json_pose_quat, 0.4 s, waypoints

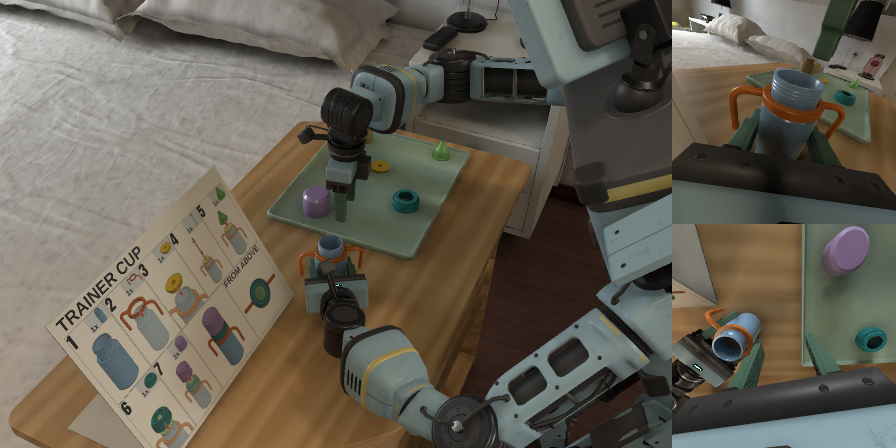R 549 -109 137, 0 0 -100, -9 -100 0, 58. L 564 -30 48, 28 -94 -19, -96 -29 0, 59. Base. Camera 383 963 996, 13 -76 -64, -99 -17 0
{"right": {"position": [0.549, -0.109, 0.137], "rotation": [0.001, 0.999, -0.043, 0.002], "gripper": 0.058}, "left": {"position": [0.564, -0.030, 0.048], "rotation": [0.381, 0.619, -0.458, 0.512], "gripper": 0.059}, "base": [0.000, 0.000, 0.000]}

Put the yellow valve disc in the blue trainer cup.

{"right": {"position": [0.530, -0.254, 0.110], "rotation": [0.002, 0.999, -0.042, 0.000]}, "left": {"position": [0.564, -0.030, 0.047], "rotation": [0.380, 0.618, -0.459, 0.513], "gripper": 0.049}}
